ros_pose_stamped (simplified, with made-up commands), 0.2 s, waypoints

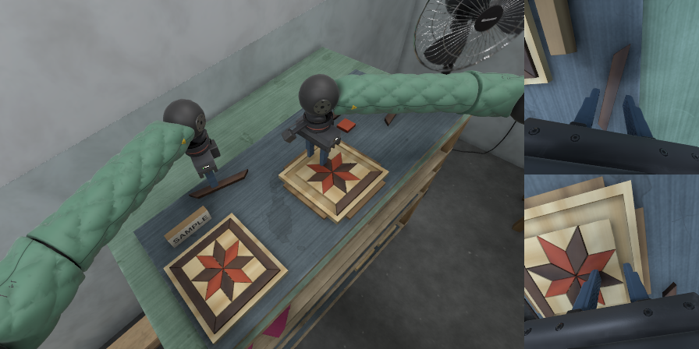R 692 -354 58, -1 0 -100, 100 -5 -1, 36. L 861 -107 74, 0 0 -100, 94 -35 0, 37. Camera 381 62 668, 50 -35 -79, -70 -70 -13
right_pose: {position: {x: 0.6924, y: -0.3537, z: 0.0584}, orientation: {x: -0.726, y: -0.688, z: 0.003, w: 0.001}}
right_gripper: {position: 0.0356}
left_pose: {position: {x: 0.8607, y: -0.1074, z: 0.0737}, orientation: {x: -0.822, y: -0.569, z: -0.001, w: 0.000}}
left_gripper: {position: 0.0372}

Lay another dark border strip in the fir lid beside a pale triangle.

right_pose: {position: {x: 0.7024, y: -0.3698, z: 0.0718}, orientation: {x: -0.729, y: -0.684, z: 0.003, w: 0.002}}
right_gripper: {position: 0.0386}
left_pose: {position: {x: 0.8607, y: -0.1073, z: 0.0738}, orientation: {x: -0.822, y: -0.569, z: -0.001, w: 0.000}}
